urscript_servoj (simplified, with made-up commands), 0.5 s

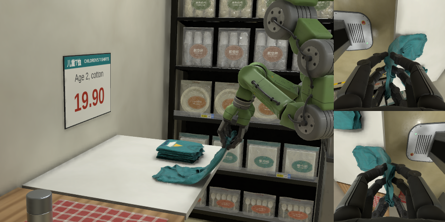R joints -45 -53 41 125 134 118 2, 263 -56 173, 28 12 -95, -96 0 -28, 0, tips 18 -8 148, 18 8 148, -18 8 148, -18 -8 147. L joints -45 -53 40 125 134 119 2, 262 55 172, 27 -12 -95, 96 0 27, 0, tips 19 7 148, 18 -9 148, -18 -8 149, -18 10 148. Torso joints 834. Base. Camera 55 1399 544, 30 -93 -19, -95 -32 3
right: servoj([-0.7808, -0.9330, 0.7107, 2.1891, 2.3320, 2.0667, 0.0360])
right: rq_move(255)
right: set_thumb([0.018, -0.008, 0.148])
right: set_index([0.018, 0.008, 0.148])
right: set_middle([-0.018, 0.008, 0.148])
right: set_ring([-0.018, -0.008, 0.147])
left: servoj([-0.7779, -0.9262, 0.7067, 2.1902, 2.3331, 2.0780, 0.0327])
left: rq_move(255)
left: set_thumb([0.019, 0.007, 0.148])
left: set_index([0.018, -0.009, 0.148])
left: set_middle([-0.018, -0.008, 0.149])
left: set_ring([-0.018, 0.010, 0.148])
set_torso([0.834])
set_base([0.000, 0.000, 0.0000])

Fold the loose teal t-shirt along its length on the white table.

right: servoj([-0.7565, -0.9149, 0.7696, 2.1993, 2.2500, 2.2760, -0.1081])
right: set_thumb([0.019, 0.010, 0.139])
right: set_index([0.018, -0.017, 0.135])
right: set_middle([-0.018, -0.016, 0.135])
right: set_ring([-0.018, 0.015, 0.135])
left: servoj([-0.7493, -0.9097, 0.7571, 2.2093, 2.2490, 2.2856, -0.1148])
left: set_thumb([0.019, -0.011, 0.139])
left: set_index([0.018, 0.017, 0.135])
left: set_middle([-0.018, 0.020, 0.135])
left: set_ring([-0.018, -0.016, 0.135])
set_base([0.000, 0.000, 0.0001])
